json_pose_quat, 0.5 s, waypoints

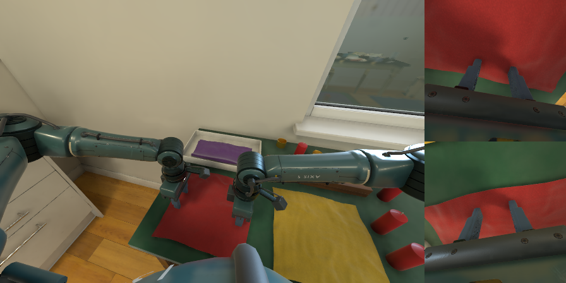R 356 -26 13, 0 0 -100, -100 10 0, 48. L 373 173 13, 0 0 -100, -100 10 0, 48. Base. Camera 113 16 483, 77 15 -62, 19 -98 0
{"right": {"position": [0.356, -0.026, 0.013], "rotation": [0.001, -0.672, 0.740, 0.001], "gripper": 0.048}, "left": {"position": [0.373, 0.173, 0.013], "rotation": [0.002, -0.673, 0.740, 0.001], "gripper": 0.048}, "base": [0.000, 0.000, 0.000]}

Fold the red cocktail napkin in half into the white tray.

{"right": {"position": [0.355, -0.026, 0.011], "rotation": [-0.001, -0.674, 0.739, 0.000], "gripper": 0.039}, "left": {"position": [0.374, 0.173, 0.010], "rotation": [0.001, -0.672, 0.740, -0.002], "gripper": 0.041}}
